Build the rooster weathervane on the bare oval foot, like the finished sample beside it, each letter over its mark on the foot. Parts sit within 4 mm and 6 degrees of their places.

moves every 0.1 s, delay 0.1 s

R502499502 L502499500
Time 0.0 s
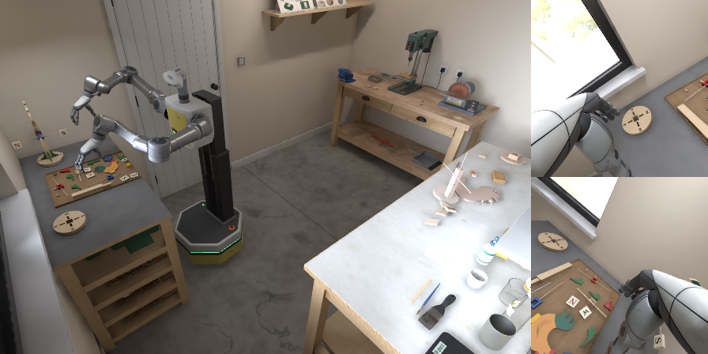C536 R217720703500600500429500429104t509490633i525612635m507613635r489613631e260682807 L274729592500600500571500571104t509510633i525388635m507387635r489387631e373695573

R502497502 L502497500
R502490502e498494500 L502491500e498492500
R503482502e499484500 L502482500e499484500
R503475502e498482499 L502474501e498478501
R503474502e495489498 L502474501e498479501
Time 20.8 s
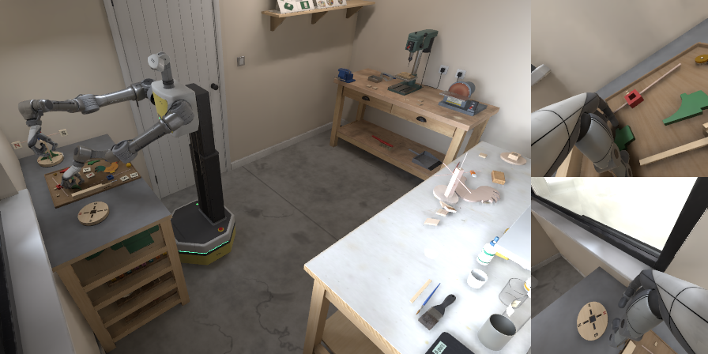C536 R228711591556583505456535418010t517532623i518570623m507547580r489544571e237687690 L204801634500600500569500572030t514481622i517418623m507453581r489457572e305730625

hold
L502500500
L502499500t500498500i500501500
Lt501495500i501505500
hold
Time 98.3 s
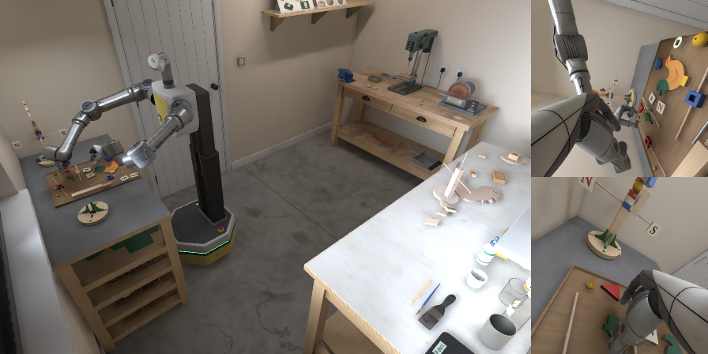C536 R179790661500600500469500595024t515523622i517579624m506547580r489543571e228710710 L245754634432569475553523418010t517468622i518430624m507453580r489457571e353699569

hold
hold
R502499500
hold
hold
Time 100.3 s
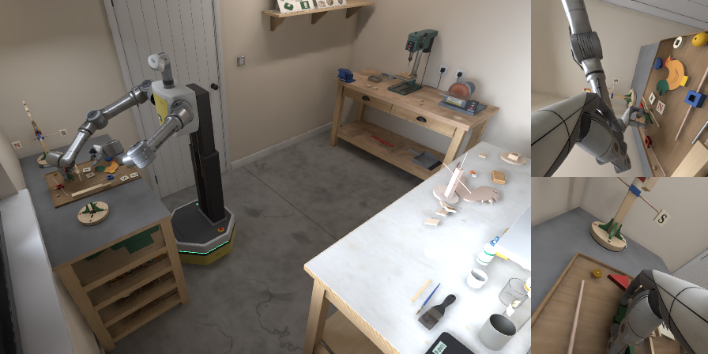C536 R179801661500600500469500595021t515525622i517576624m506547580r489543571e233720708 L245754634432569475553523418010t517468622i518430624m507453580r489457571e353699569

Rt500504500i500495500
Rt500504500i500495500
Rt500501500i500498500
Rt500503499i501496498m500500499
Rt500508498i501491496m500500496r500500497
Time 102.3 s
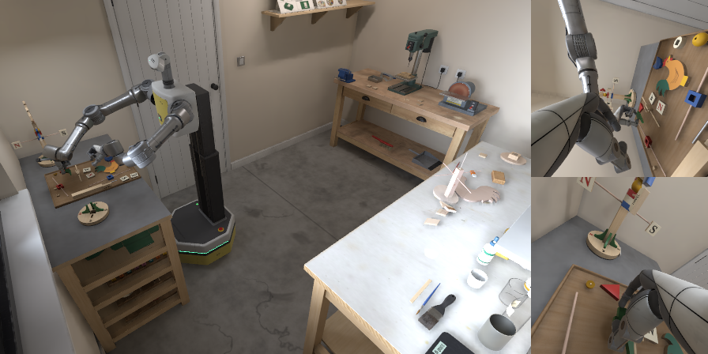C536 R179790661500600500469500595014t516530622i518571623m507548568r489547560e228714712 L245754634432570475553523418010t517468622i518430624m507453580r489457571e353699569

Rt501511496
R502499502t501512496
Rt501512496
Rt501512496
Rt501512496
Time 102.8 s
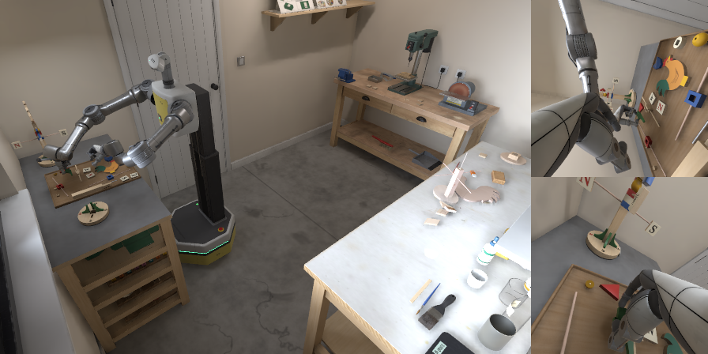C536 R180790661500600500469500595014t516530622i518571623m507548568r489547560e228715712 L245754634432569475553523418010t517468622i518430624m507453580r489457571e353699569

R503498500499500500500t501512496
R511494495495498498500t501512496
R520488489489496495500t501512496
R525485486483494492500t501512496
R527484485479493491500t501512496e487494534
R527484485476491490500t501511497i501490497e488496538
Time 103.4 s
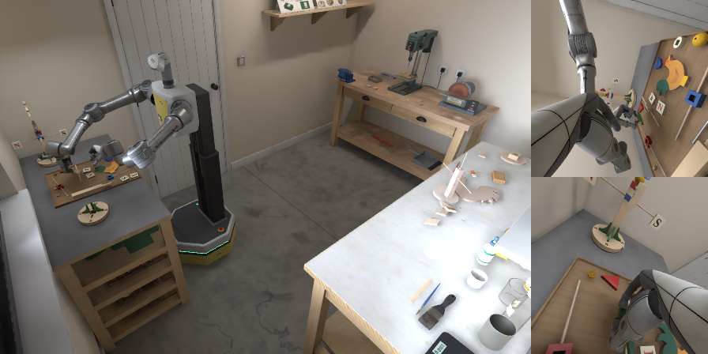C536 R188785655508598482464519591013t516530622i518570623m507548567r489547560e223712724 L245754634432569475553523418010t517468622i518430624m507453580r489457571e353699569

R526484485474490490500t501511497e491502540
R525486486473490491500t501511496e494507540
R524487486473489492500t501511496i502490496e497510539
R524488486472489493500t501511496e500513538
R524488486471489493500t501511497
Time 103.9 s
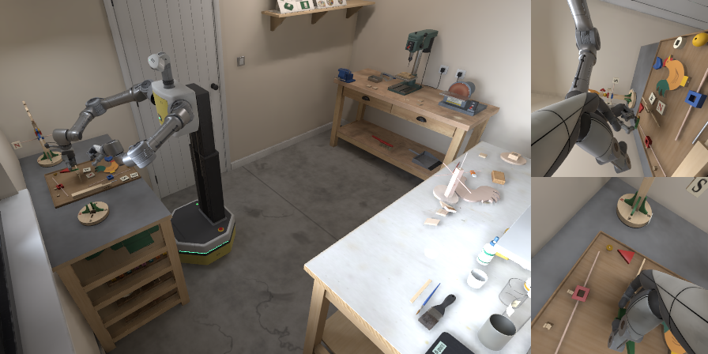C536 R202777645528578444455562564013t516530622i518570624m507548567r489547560e220715746 L245754634432570475553523418010t517468622i518430624m507453580r489457571e353699569

R523488486471489494500t501511497
R523489486471490495500t500511497
R525489485471490497500t501511496
R526489483471491498500t501511496
R528488481472492498500t501511496
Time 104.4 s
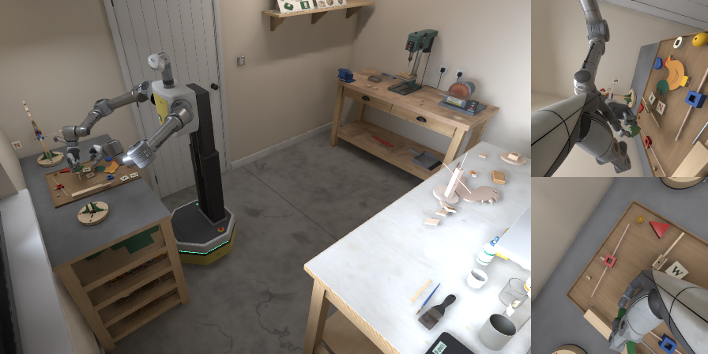C536 R215770636545540421453587517013t516530622i518570624m507548567r489547560e224727760 L245754634432570475553523418010t517468622i518430624m507453580r489457571e353699569

R530487480473492498500t501511496
R528487481478494499500t501511497
R525488483483496500500t501511497e509518497
R516492490490498500500t501511497
Rt501511496
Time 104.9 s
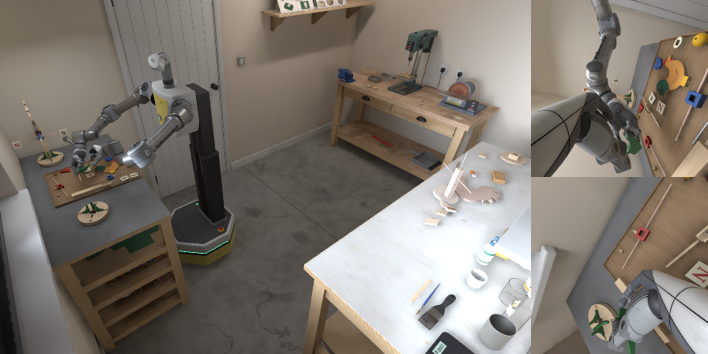C536 R228763626555508417455587479013t516530622i518570624m507548567r489547560e230737762 L245754634432570475553523418010t517468622i518430624m507453580r489457571e353699569

Rt501511496
Rt501511496
R501499500t501511496
Rt501511496
R501499499t501511497
R501499499t501511497
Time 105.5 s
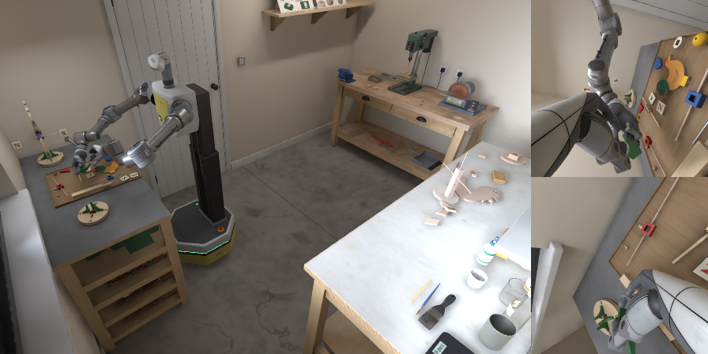C536 R228763626555507417455586477013t516530622i518570624m507548567r489547560e230738762 L245754634432570475553523418010t517468622i518430624m507453580r489457571e353699569

hold
Rt501511496
hold
hold
L495504499500498499500
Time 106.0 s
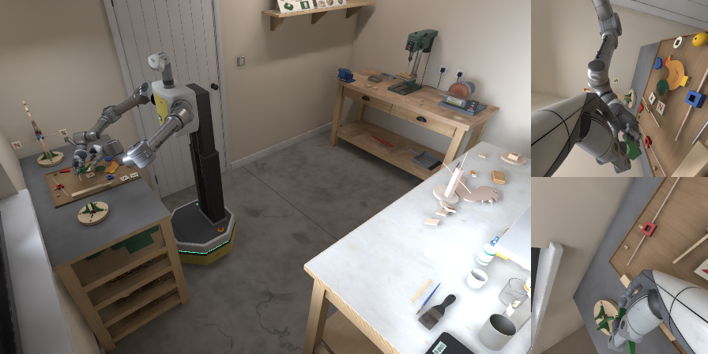C536 R228763626555507417455586477013t516530622i518570624m507548567r489547560e230738762 L245754634433570475553523419010t517468622i518430624m507453580r489457571e353699569

L489510498500496498500
R501500500 L488512497500496498500
L490510497
L493508496
L496506498
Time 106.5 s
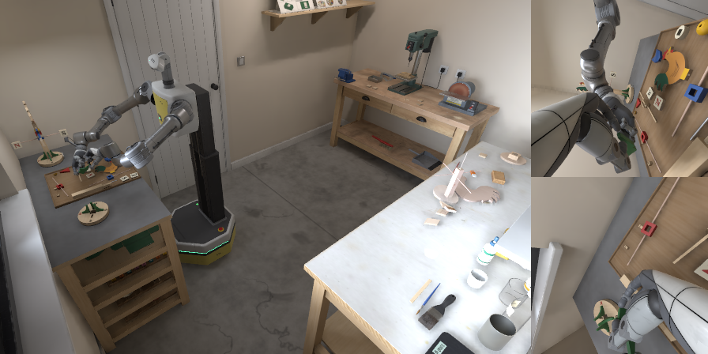C536 R228763625555507417455586477013t516530622i518570624m507548567r489547560e230738762 L239760632435571472557521421010t517468622i518430624m507453580r489457571e349702571

L497504499
L498502499
hold
hold
Lt500498500i500502500
Lt501495500i501505500
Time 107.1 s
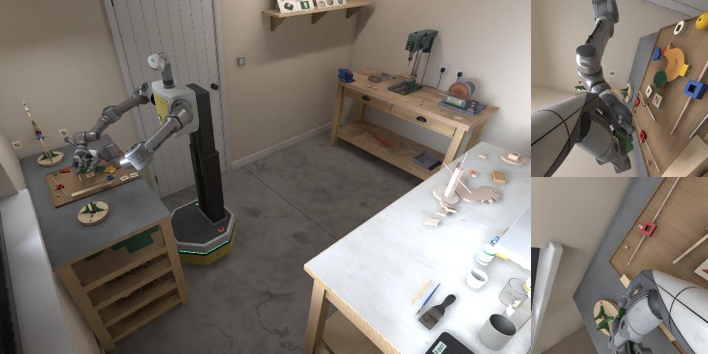C536 R228763626555507417455586477013t516530622i518570624m507548567r489547560e230738762 L238761631435571472557522421008t517467622i518431624m507453580r489457571e348704572

Li501505500
Lt501495500i501505500
Lt501495500i500505500
Lt501495500i500505500
Lt501495500i501506500
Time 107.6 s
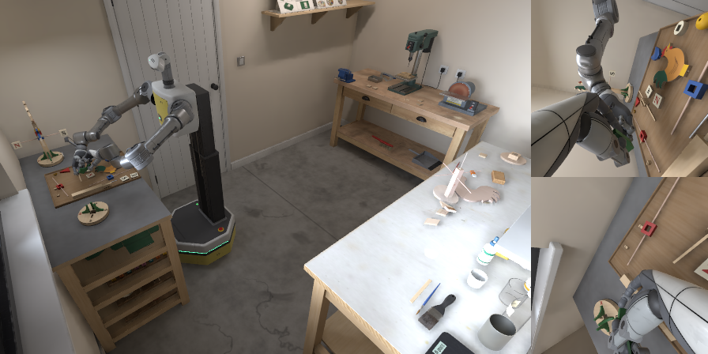C536 R228763626555507417455586477013t516530622i518570624m507548567r489547560e230738762 L238761631435571472557522421000t518460623i519438625m507453580r489457571e348704572

Lt500498499i501503498
Lt500493497i501507495m500500497r500500498
Lt501489495i502511493r500500497
Lt501489495m500500496r500500497
L501499501t501488496i502511495m500500497r500500497
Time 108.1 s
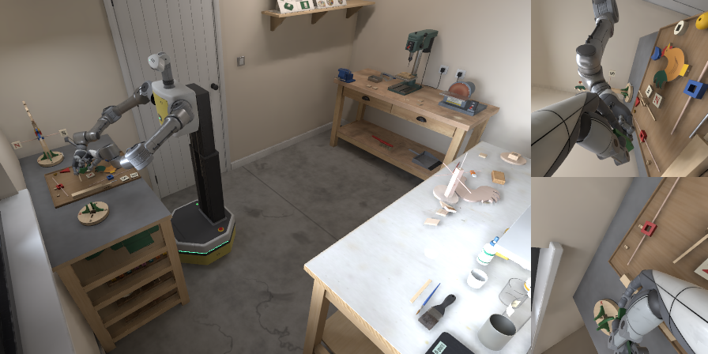C536 R228763626555507417455586477013t516530622i518570624m507548567r489547560e230738762 L238761631435571472557522421000t518460622i520439623m507453577r489457568e348704572

Lt501488496m500500497r500500497
Lt501488496m500500497r500500497
Lt501489495m500500497r500499497
Lt501489495m500500497r500499497
Lt501489495m500500497r500499497
Lt501489495m500500497
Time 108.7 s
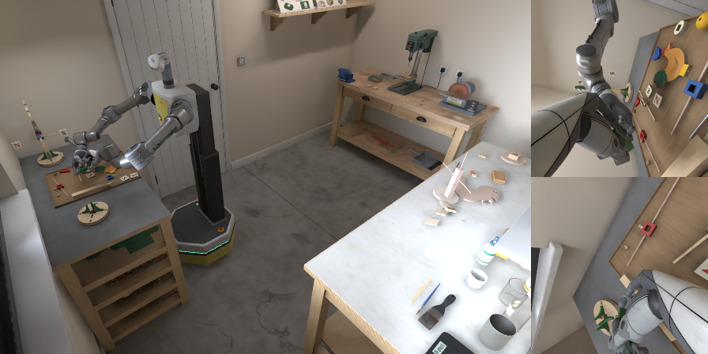C536 R228763626555507417455586477013t516530622i518570624m507548567r489547560e230738762 L238761631435571472557522421000t518459622i519439624m507453571r489455562e348704572

L502499501t501488495m500499497r500499498
Lt501488496
Lt501488496r500498499
Lt501488495
Lt501488495
Rt501506498i501495498 Lt501489495
Rt500501500i500499500 Lt501489495
Rt500499500i500501500 Lt501488495
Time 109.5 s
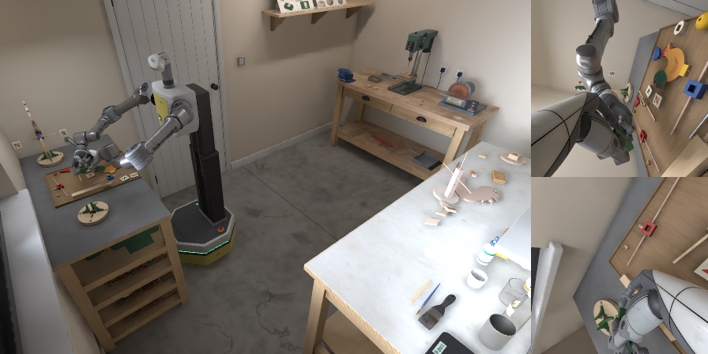C536 R228763626555507417455586477013t516530622i519570624m507548567r489547560e230738762 L238761631435571472557522421000t518459622i519439624m507452568r489453560e348704572

Lt501488495
Rt500499500i500502500 Lt501489495
Rt500498500 Lt501489495
Rt499494500i499505500m500500501 Lt501489495
Rt499492500i499508500m500499506r500498505 Lt501489496
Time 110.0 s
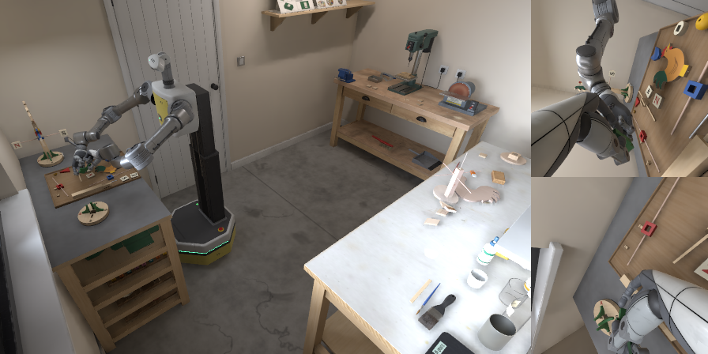C536 R228763626555507417455586477016t516528622i518573624m507548567r489547560e230738762 L238761632435571472557522421000t518459622i519439624m507452568r489453560e348704572

Rt499494500i499507500m500498508r500497507 Lt501489496
Rm500498508r500497507 Lt501489496
Ri499501500m499500506r500499506 Lt501489496
Rm499501504 Lt501489496
Lt501489495
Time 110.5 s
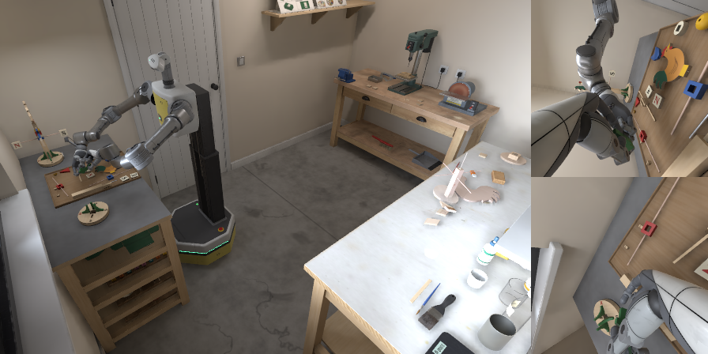C536 R228763625555507417455586477026t515521622i517580624m506547579r489543570e230738762 L238761632435571472557522421000t518459622i519440624m507452568r489453560e348704572

Rr500500501 Lt501488495
R499498504m500500501 Lt501488496
R495498510 Lt501489496
R491498516 Lt501489496
R488497520 Lt501489495
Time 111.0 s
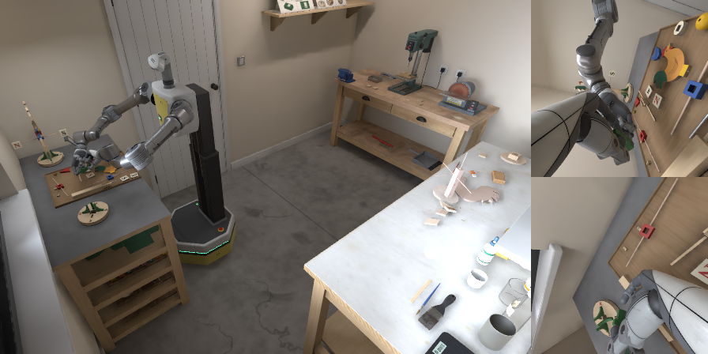C536 R225762630555507417455586477027t515521622i517580624m506547580r489543571e229736765 L238761631435571473557522421000t518459622i519439624m507452568r489453560e348704572

R487497522 L503493495501499499500t501489495
R487497522 L507483486503496498500t501489495
R490497517 L512477474506492497500t501489496
R496498508 L516478463509488496500t501489496e524475489
L518482455511485495500t501489496
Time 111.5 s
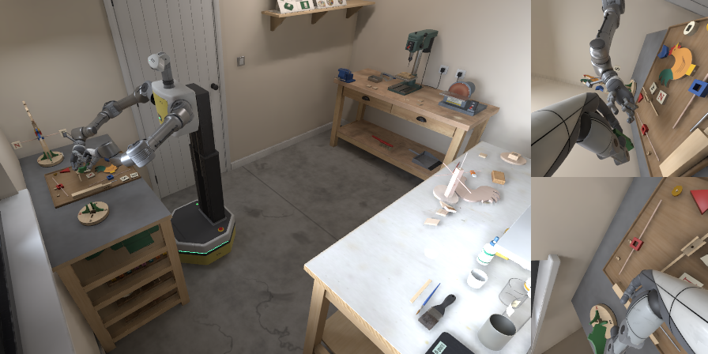C536 R220762638555507417455586477027t515521622i517580624m506547580r489543571e229732773 L243753619443577472568526432000t518459622i519439624m507452568r489453560e356695568

L519488452512483494500t501489495
R502499500 L519494453513481494500t501489495
L519496454514480494500t501489496
R501499501 L518499455514480494500t501489496
L518502455513480494500t501489496e520489497
